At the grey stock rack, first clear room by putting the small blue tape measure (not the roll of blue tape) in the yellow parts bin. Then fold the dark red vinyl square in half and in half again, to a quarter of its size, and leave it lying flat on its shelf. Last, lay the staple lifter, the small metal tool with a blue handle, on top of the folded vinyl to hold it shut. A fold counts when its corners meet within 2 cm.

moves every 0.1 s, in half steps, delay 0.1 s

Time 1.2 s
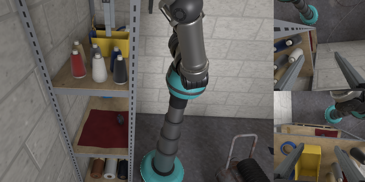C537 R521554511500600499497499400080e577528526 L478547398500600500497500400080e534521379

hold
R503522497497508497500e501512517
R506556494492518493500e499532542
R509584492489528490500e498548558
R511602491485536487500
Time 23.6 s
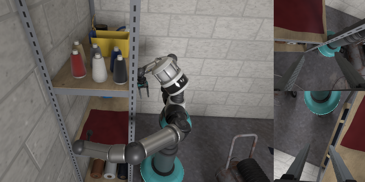C537 R522725522519598493404518480050e569652556 L464723397543578546586449507080e501658352

R430564431503490509500 L533562527502454454500
R427558426502488513500e411626476 L535554522503458459500
R428552422499488516500 L535546515503462463500
R428548418496488518500 L532538512503470470500
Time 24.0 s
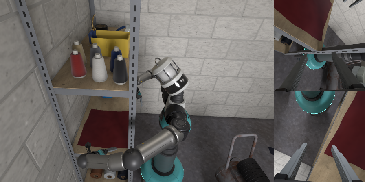C537 R507738508515599497405513473064e548683556 L471737403548562563557424531064e501669352

R428544416496488518500 L526530510504480476500
R427536413496488518500 L513518506502490486500
R428528412495490515500 L504506501501496496500
R431514406493496508500e427536432
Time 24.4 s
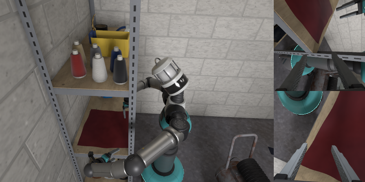C537 R491747489502600496406501465064e532700544 L476743405547551572536415538064e503675350

R437506408493502502500e425514434
R455524431493506496500e448510446 L498500499
R475548454494506492500
R490562478496504492500
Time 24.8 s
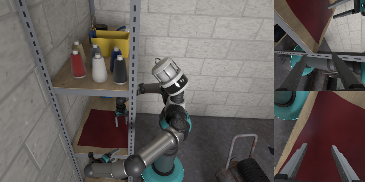C537 R478751471501600491406498465064e517705530 L476743405546551572536415538064e503675349

R498558493
R502536501
hold
hold
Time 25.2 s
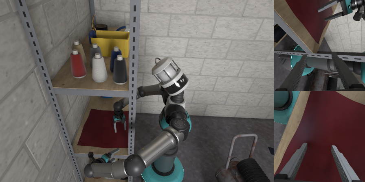C537 R476762468504599489406501467064e517709526 L476743405546551572536415538064e503675349

hold
R499502502
R499506502
R500510500
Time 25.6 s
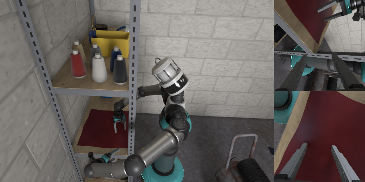C537 R476762468504599489406500467064e517709527 L476743405546551572536415538064e503675349

R500512500
R500512500
R500512500
R500512500
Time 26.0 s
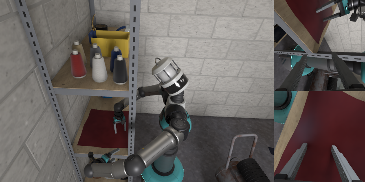C537 R476765468504599489406500467063e518710526 L476743405546551572536415538064e503675349

R502500501
hold
hold
hold
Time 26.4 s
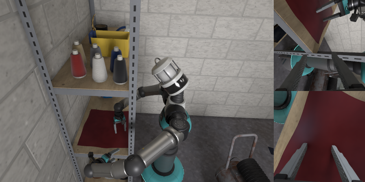C537 R476765468504599489406500467064e518710527 L476743405546551572536415538064e503675349

hold
R500500500
R499502491500504500500
R498504474500508500500
R498504461500512500500
R498504460500514500500
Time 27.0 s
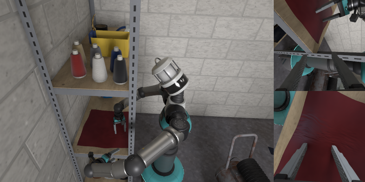C537 R476765466503599489405500470063e517711525 L476743405546551572536415538064e503675349

R498504460500514500500
R499504458500514500500
R499506458500514500500
R498506460501514498500
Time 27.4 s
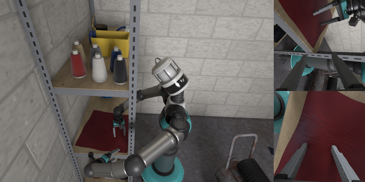C537 R475765457502599489402499481063e514713519 L476743405546551572536415538064e503675349

R500506468501512498500
R501506484
hold
R503506499
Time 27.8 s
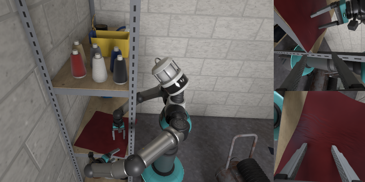C537 R475765451501599489401500489064e512714513 L476743405546551572536415538064e503675349

hold
R502506494
R502506486
R502506486
R501506492
